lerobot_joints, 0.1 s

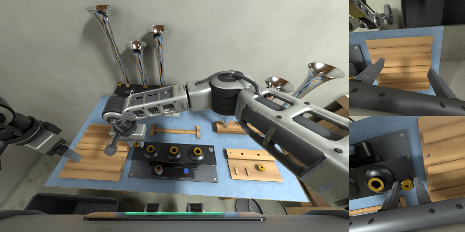R joints 78 -15 -103 77 -100 78 -82, 324 157 67, 0 0 -100, 6 100 0, 33. L joints 122 102 -132 135 -102 87 -164, 261 366 138, 0 0 -100, 34 94 0, 98. Torso joints 458. Base. Head 0 52. Camera 116 0 516, 62 0 -78, 0 -100 0
{"right_j1.pos": 77.7, "right_j2.pos": -15.3, "right_j3.pos": -102.9, "right_j4.pos": 76.6, "right_j5.pos": -99.8, "right_j6.pos": 78.1, "right_j7.pos": -82.5, "right_grip.pos": 30, "left_j1.pos": 122.0, "left_j2.pos": 102.1, "left_j3.pos": -132.4, "left_j4.pos": 134.9, "left_j5.pos": -102.4, "left_j6.pos": 86.9, "left_j7.pos": -164.2, "left_grip.pos": 90, "t1.pos": 457.7, "forward.pos": 0.0, "left.pos": 0.0, "turn_left.pos": 0.0, "pan.pos": 0.0, "tilt.pos": 51.6}

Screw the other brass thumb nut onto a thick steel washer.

{"right_j1.pos": 78.4, "right_j2.pos": -14.9, "right_j3.pos": -102.3, "right_j4.pos": 77.5, "right_j5.pos": -99.3, "right_j6.pos": 78.7, "right_j7.pos": -82.2, "right_grip.pos": 36, "left_j1.pos": 122.0, "left_j2.pos": 102.1, "left_j3.pos": -132.4, "left_j4.pos": 135.0, "left_j5.pos": -102.4, "left_j6.pos": 86.9, "left_j7.pos": -164.1, "left_grip.pos": 90, "t1.pos": 457.8, "forward.pos": 0.0, "left.pos": 0.0, "turn_left.pos": 0.0, "pan.pos": 0.0, "tilt.pos": 51.5}
